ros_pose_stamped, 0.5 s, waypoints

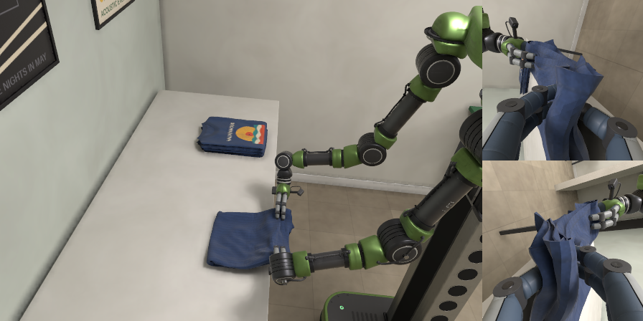R 522 -96 69, 4 92 -39, 14 38 91, 2, tips 0 -7 145, 12 10 148, -12 14 147. L 524 94 70, 2 -92 -39, -14 38 -91, 3, tips 0 11 145, 12 -8 148, -12 -12 146. Base. Camera 631 1045 1175, 4 -80 -59, -99 -9 5
right_pose: {position: {x: 0.5218, y: -0.0961, z: 0.0690}, orientation: {x: -0.071, y: -0.831, z: -0.551, w: 0.024}}
right_gripper: {position: 0.0021}
right_thumb: {thumb_x: 0.0000, thumb_y: -0.0071, thumb_z: 0.1454}
right_index: {index_x: 0.0115, index_y: 0.0102, index_z: 0.1477}
right_middle: {middle_x: -0.0115, middle_y: 0.0140, middle_z: 0.1470}
left_pose: {position: {x: 0.5241, y: 0.0941, z: 0.0700}, orientation: {x: 0.067, y: -0.831, z: 0.552, w: 0.029}}
left_gripper: {position: 0.0034}
left_thumb: {thumb_x: 0.0000, thumb_y: 0.0108, thumb_z: 0.1451}
left_index: {index_x: 0.0115, index_y: -0.0078, index_z: 0.1477}
left_middle: {middle_x: -0.0115, middle_y: -0.0116, middle_z: 0.1465}
base: {forward: 0.0000, left: 0.0000, turn_left: 0.000}

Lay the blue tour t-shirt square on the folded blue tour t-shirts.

right_pose: {position: {x: 0.5383, y: -0.0961, z: 0.1603}, orientation: {x: -0.164, y: -0.624, z: -0.754, w: 0.123}}
right_gripper: {position: 0.0000}
right_thumb: {thumb_x: 0.0000, thumb_y: 0.0231, thumb_z: 0.1256}
right_index: {index_x: 0.0115, index_y: -0.0169, index_z: 0.1331}
right_middle: {middle_x: -0.0115, middle_y: -0.0117, middle_z: 0.1347}
left_pose: {position: {x: 0.5406, y: 0.0950, z: 0.1614}, orientation: {x: 0.162, y: -0.623, z: 0.753, w: 0.132}}
left_gripper: {position: 0.0000}
left_thumb: {thumb_x: 0.0000, thumb_y: -0.0199, thumb_z: 0.1262}
left_index: {index_x: 0.0115, index_y: 0.0192, index_z: 0.1328}
left_middle: {middle_x: -0.0115, middle_y: 0.0128, middle_z: 0.1337}
base: {forward: 0.0001, left: -0.0001, turn_left: 0.000}
